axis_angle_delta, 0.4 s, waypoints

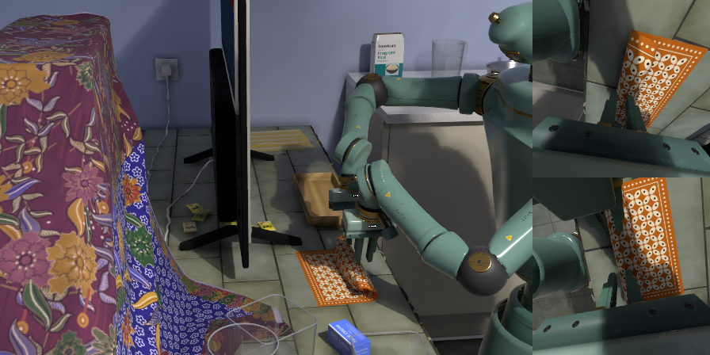R 514 -52 65, 0 27 -96, 100 4 1, 16. L 512 34 64, 2 -25 -97, 100 4 1, 16. Base. Camera 864 1388 776, -9 -93 -35, -100 10 0

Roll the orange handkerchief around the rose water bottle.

right position: 2.5 0.1 -1.2; rotation: 0.00 0.08 1.00 0.5; gripper: 1.6
left position: 2.4 0.1 -1.2; rotation: 0.00 0.08 1.00 0.5
base: 0.0 0.0 0.0
